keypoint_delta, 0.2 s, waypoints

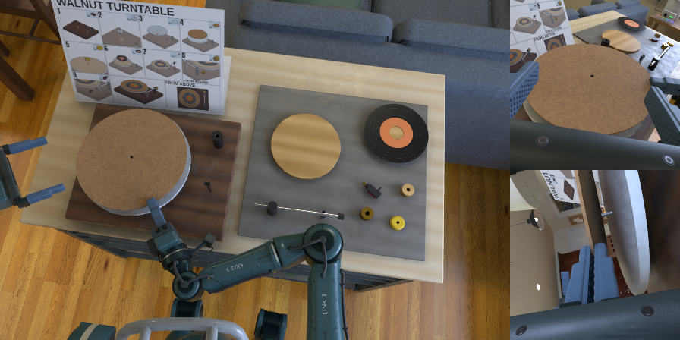R -233 1001 246, -45 7 89, 3 100 -7, 2. L -438 901 309, 87 24 44, 45 0 -89, 108. Base. Camera 1137, 0 95 31, 100 0 0

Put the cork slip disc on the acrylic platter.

R500502500499493500499502500 L500500500 B500500500
